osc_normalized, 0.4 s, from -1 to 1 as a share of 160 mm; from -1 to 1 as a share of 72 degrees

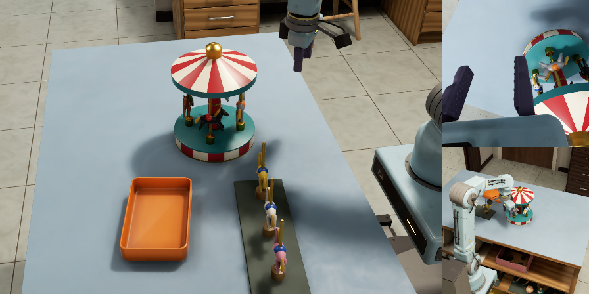R 414 -70 1006, 0 0 -100, 56 83 0, 52. Camera 749 939 1622, -13 -77 -62, -99 17 0

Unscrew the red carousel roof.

[0.239, -0.078, 0.156, -0.002, 0.000, -0.570, -0.44]
